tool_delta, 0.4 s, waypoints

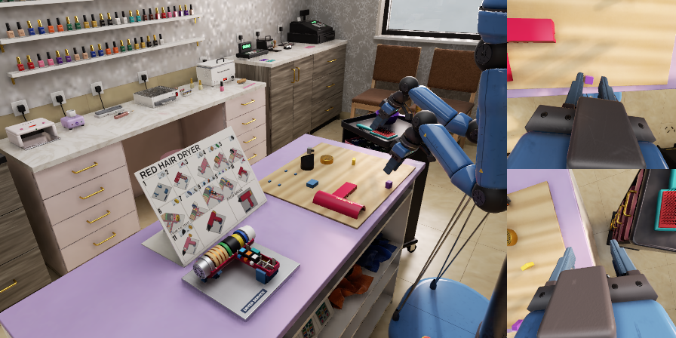R 538 610 1581, -36 87 35, 70 0 72, 68. L 480 640 1211, -26 91 32, 78 0 63, 31. Base. Camera 730, -2 46 89, 100 4 0

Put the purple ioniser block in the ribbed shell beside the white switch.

R500500500 L481500541500499499500 B500500500
